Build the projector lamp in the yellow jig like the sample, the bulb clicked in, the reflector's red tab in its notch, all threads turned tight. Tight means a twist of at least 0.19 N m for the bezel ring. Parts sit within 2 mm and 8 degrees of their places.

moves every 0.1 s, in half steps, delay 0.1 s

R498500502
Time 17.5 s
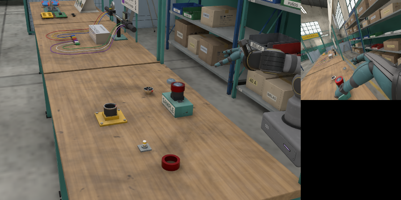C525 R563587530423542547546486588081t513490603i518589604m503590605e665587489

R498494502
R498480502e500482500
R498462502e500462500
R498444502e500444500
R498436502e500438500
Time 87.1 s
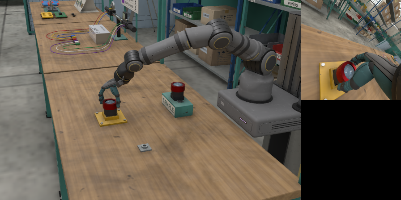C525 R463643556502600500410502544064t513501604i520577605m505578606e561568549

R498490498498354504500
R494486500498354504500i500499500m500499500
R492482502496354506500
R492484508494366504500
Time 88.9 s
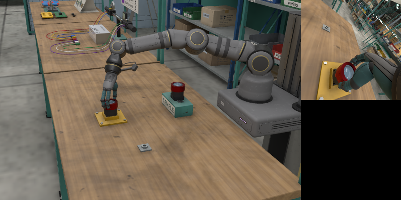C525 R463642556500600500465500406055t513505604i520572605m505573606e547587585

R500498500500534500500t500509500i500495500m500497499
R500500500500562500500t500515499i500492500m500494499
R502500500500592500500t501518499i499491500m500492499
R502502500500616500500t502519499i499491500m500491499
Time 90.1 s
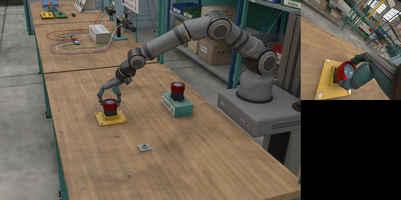C525 R463643556501600498410502543052t515508605i521572605m506572605e560569548

R500500496506620500500t499517498m500491499
R502500496504600500500
R504502496504568500500t500519498i499491499m500493499
R506500498502538500500
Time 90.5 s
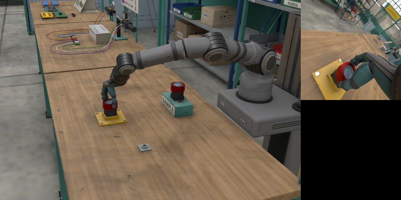C525 R463642556500600499453501589052t513506605i520570606m505571605e554586546

hold
hold
hold
hold
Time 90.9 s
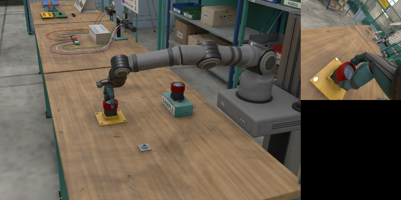C525 R463642556500600500464500593052t513507605i520571605m505572606e552589547

Rt501512499i499493500m500494499
R500502500500494500500t500504500i500498500m500498500
R500500500500468500500t500499500i500501500m500501500
R500500500500440500500t500499500i500501500m500501500
R502498500500414500500t500498500i500502500m500502500
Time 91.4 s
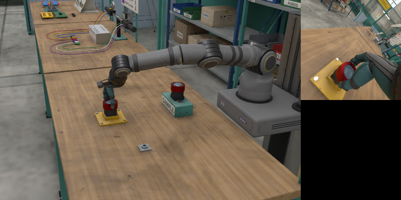C525 R463642556500600500457500590055t514506605i521573605m505573606e553588546

R504498500500390500500t500498500i500502500m500502500
R504500502500372498500t499496500i500504500m500504500
R504502502500360498500
R502502502498354500500m500502500
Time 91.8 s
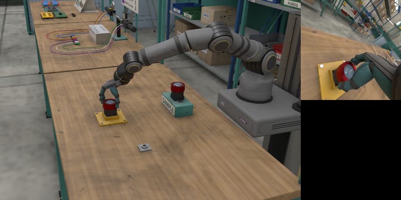C525 R463643556502600500410502544062t513502605i521577605m505577606e561568548

R500498498498354502500i499500500
R498492498498354504500
R496486498498354506500
R494482502496354504500
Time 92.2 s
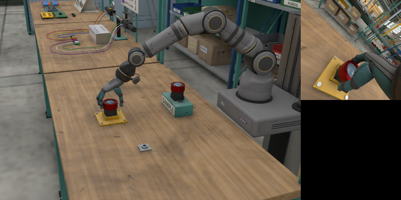C525 R464644555503600502405503467064t513501605i520577605m505578606e557563575

R492482506494364504500
R492486510494376502500
R496494510494394502500
R500500510496426500500
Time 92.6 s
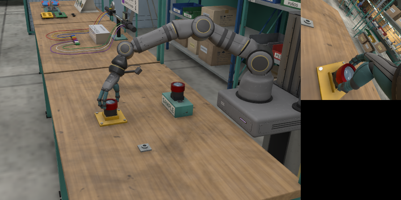C525 R463642555500600501448501414064t513501605i520577605m505578606e550579587

R502502506
hold
hold
R502500500500498500500
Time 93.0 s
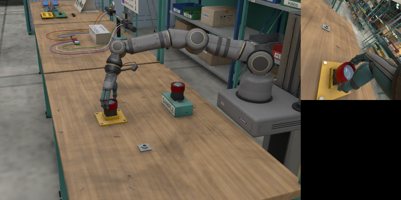C525 R463642556500600500465500406064t513501605i520577605m505578606e547587585

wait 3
Rt500503500i500497500m500498500
Rt500505500i500495500m500495500
R500500500500502500500
Rt500505500i500495500m500495500
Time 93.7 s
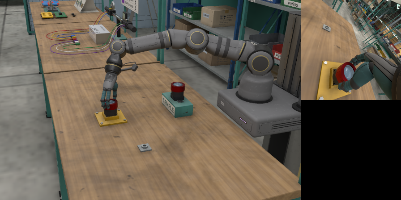C525 R463642556500600500465500406057t513504605i520574605m505575606e547587585

Rt500505500i500495500m500495500
R500498500500506500500t499500500i501500500m500500499
R498498500500532500500t500506500i500498500m500497499
R500500500500564500500t501513500i500495500m500494499
